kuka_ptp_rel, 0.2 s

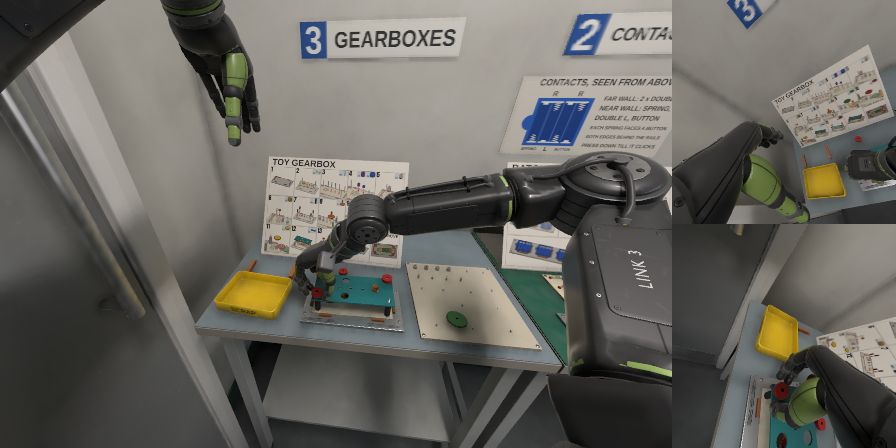R joints 127 51 -126 116 90 -43 29, 469 -165 59, -2 -2 -100, 82 57 -3, 30, tips 15 24 125, 24 69 125, 6 69 125, -10 41 64, -22 39 58. L joints 128 -8 -71 38 86 -95 30, 515 -80 388, -1 0 -100, -94 34 1, 96, tips 15 12 123, 21 -106 124, 4 -106 125, -13 -107 122, -28 -104 102. Torso joints 259. Base. Camera 104 -40 446, 79 -37 -50, -42 -91 0

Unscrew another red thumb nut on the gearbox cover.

R: PTP_REL {A1 -4.21, A2 -0.83, A3 6.57, A4 3.52, A5 -13.21, A6 -11.65, A7 25.22}
R: GRIP(29.7)
R: SET_ring({ring_x 0.0, ring_y 0.0, ring_z 1.0})
R: SET_little({little_x 0.0, little_y -0.1, little_z 1.1})
L: PTP_REL {A1 0.08, A2 -0.12, A3 0.01, A4 -0.29, A5 0.01, A6 -0.02, A7 -0.16}
